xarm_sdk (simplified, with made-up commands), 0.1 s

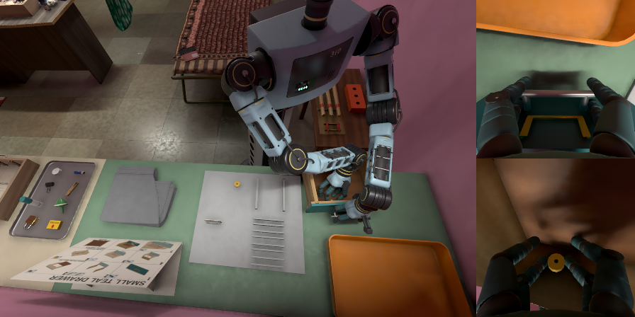R 400 2 47, 33 -40 -85, 37 89 -27, 45, tips 18 -31 131, 19 30 131, -19 20 134, -19 -18 134. L 495 15 59, 2 -1 -100, -40 -92 0, 82, tips 19 54 132, 19 -44 134, -19 -60 131, -19 60 130. Base. Camera 509 -421 947, -45 16 -88, 43 90 -6
right.set_servo_cartesian([399.8, 2.1, 46.7, -162.5, 26.4, 165.1])
right.set_gripper_position(340)
right.move_thumb(18.4, -30.6, 131.2)
right.move_index(18.6, 30.3, 130.7)
right.move_middle(-18.6, 19.9, 133.9)
right.move_ring(-18.6, -18.2, 133.7)
left.set_servo_cartesian([495.5, 15.3, 59.4, 180.0, -1.5, -23.6])
left.set_gripper_position(626)
left.move_thumb(18.7, 54.0, 132.0)
left.move_index(18.6, -44.5, 133.7)
left.move_middle(-18.6, -60.1, 130.9)
left.move_ring(-18.6, 60.0, 130.0)
base.move(0.0, 0.0, 0.0)

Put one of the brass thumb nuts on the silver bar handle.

right.set_servo_cartesian([400.8, 2.8, 46.9, -176.0, 27.5, 159.0])
right.set_gripper_position(346)
right.move_thumb(18.4, -30.4, 130.4)
right.move_index(18.6, 31.4, 130.8)
right.move_middle(-18.6, 9.8, 131.4)
right.move_ring(-18.6, -7.7, 130.8)
left.set_servo_cartesian([495.2, 15.2, 59.5, 179.9, -1.5, -23.6])
left.set_gripper_position(630)
left.move_thumb(18.7, 53.6, 131.7)
left.move_index(18.6, -44.4, 133.8)
left.move_middle(-18.6, -55.1, 132.5)
left.move_ring(-18.6, 55.2, 131.0)
base.move(-0.1, 0.0, 0.0)
